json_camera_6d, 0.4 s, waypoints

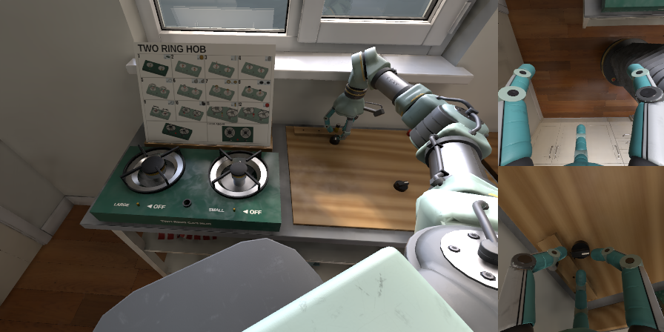R 322 -124 775, 0 64 76, -87 37 -32, 40, tips 0 -33 146, 23 13 145, -22 13 145. L -502 91 285, 0 66 75, 90 -32 28, 142, tips 0 82 147, 71 -41 147, -71 -41 147. Base. Head -25 49. Camera 562, 0 -66 -75
{"right": {"position": [0.322, -0.124, 0.775], "rotation": [0.490, 0.667, -0.561, -0.872, 0.373, -0.318], "gripper": 0.040, "thumb": [0.000, -0.033, 0.146], "index": [0.023, 0.013, 0.145], "middle": [-0.022, 0.013, 0.145]}, "left": {"position": [-0.502, 0.091, 0.285], "rotation": [-0.430, -0.679, 0.595, 0.903, -0.323, 0.284], "gripper": 0.142, "thumb": [0.000, 0.082, 0.147], "index": [0.071, -0.041, 0.147], "middle": [-0.071, -0.041, 0.147]}, "base": [0.000, 0.000, 0.000], "head": [-0.443, 0.849]}

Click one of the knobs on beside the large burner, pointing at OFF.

{"right": {"position": [0.322, -0.102, 0.801], "rotation": [0.498, 0.663, -0.559, -0.867, 0.379, -0.323], "gripper": 0.044, "thumb": [0.000, -0.030, 0.147], "index": [0.026, 0.015, 0.147], "middle": [-0.026, 0.015, 0.147]}, "left": {"position": [-0.502, 0.091, 0.285], "rotation": [-0.430, -0.679, 0.595, 0.903, -0.323, 0.283], "gripper": 0.142, "thumb": [0.000, 0.082, 0.147], "index": [0.071, -0.041, 0.147], "middle": [-0.071, -0.041, 0.147]}, "base": [0.000, 0.000, 0.000], "head": [-0.443, 0.849]}
